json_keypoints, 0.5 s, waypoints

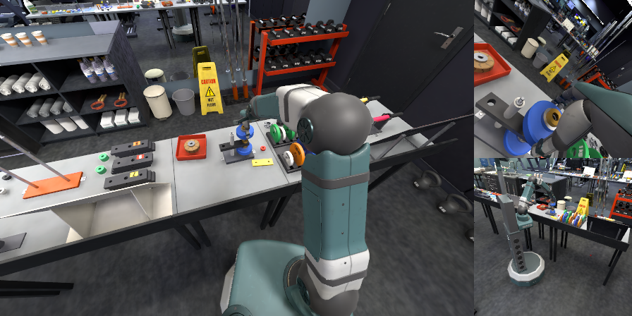R 619 267 971, 0 0 -100, 91 41 0, 80, tips 15 0 125, 21 96 127, 4 95 125. Base. Head 11 53. Camera 13 188 1543, 60 12 -79, 19 -98 0
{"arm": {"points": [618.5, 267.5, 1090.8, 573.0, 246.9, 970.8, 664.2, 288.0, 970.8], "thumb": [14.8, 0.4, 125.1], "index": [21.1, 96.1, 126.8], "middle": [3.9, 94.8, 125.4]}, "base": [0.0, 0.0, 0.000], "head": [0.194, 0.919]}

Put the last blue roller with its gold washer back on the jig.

{"arm": {"points": [617.2, 268.0, 1055.1, 578.0, 250.2, 935.0, 656.8, 285.7, 935.1], "thumb": [14.9, 5.5, 126.0], "index": [20.9, 94.1, 127.8], "middle": [3.7, 92.0, 125.4]}}
